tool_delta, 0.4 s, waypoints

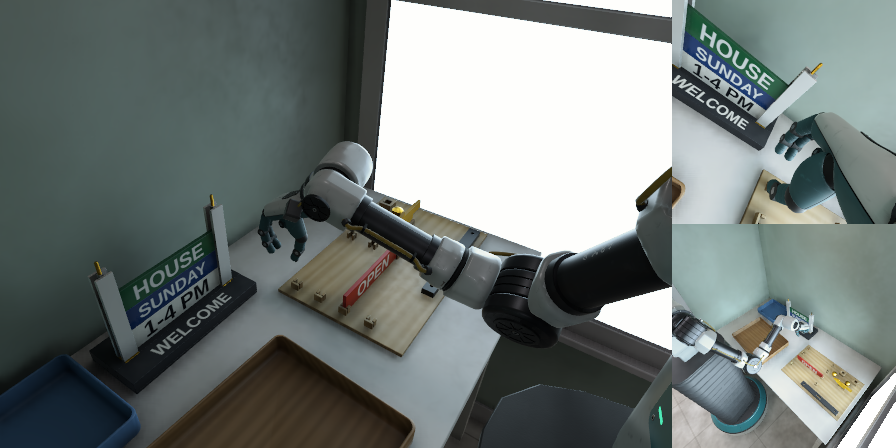R -77 536 665, -3 100 1, -83 -3 55, 32, tips 15 24 124, 24 70 125, 6 70 125, -10 40 66, -22 39 59. Base. Camera 698, 2 58 81, 100 -3 0

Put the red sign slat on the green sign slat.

R370420553503500501501t500500500i501500500m499500500r500500499l500500500 B500500500
